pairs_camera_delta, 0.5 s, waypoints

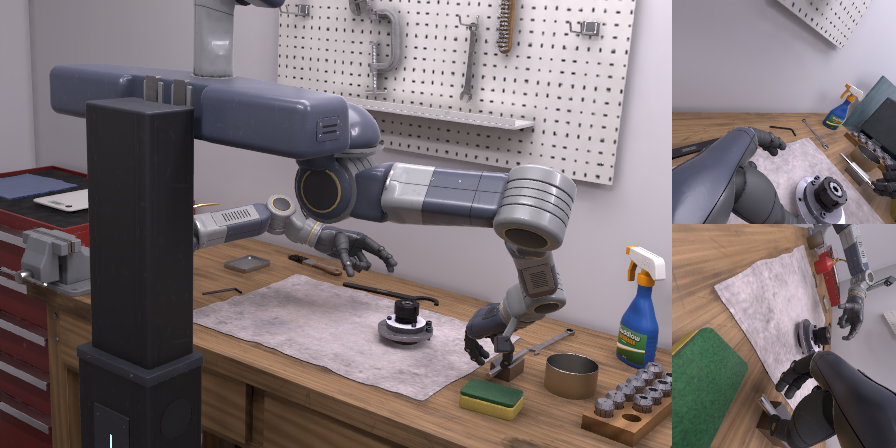R 286 246 1580, 27 75 61, -80 -19 57, 27, tips 15 27 124, 23 70 125, 6 69 125, -10 40 65, -21 39 59. L 72 93 1836, 49 66 -57, -81 11 -57, 93, tips 15 7 124, 24 -101 125, 7 -101 125, -10 -40 66, -22 -39 59. Base. Camera 677, 4 -97 -26

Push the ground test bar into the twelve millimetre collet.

R: position x=-2 y=+18 z=+4 rotation rx=+0.0 ry=+0.2 rz=+0.3 grip=+3 thumb thumb_x=+0 thumb_y=-3 thumb_z=+0 index index_x=+0 index_y=-1 index_z=+0 middle middle_x=+1 middle_y=+0 middle_z=+0 ring ring_x=+0 ring_y=+0 ring_z=+0 little little_x=+0 little_y=+0 little_z=+1 | L: position x=+0 y=+0 z=+0 grip=-1 thumb thumb_x=+0 thumb_y=+0 thumb_z=+0 middle middle_x=+0 middle_y=+0 middle_z=+0 ring ring_x=+0 ring_y=+0 ring_z=+0 little little_x=+0 little_y=+0 little_z=+0 | base forward=+0 left=+0 turn_left=+0.0
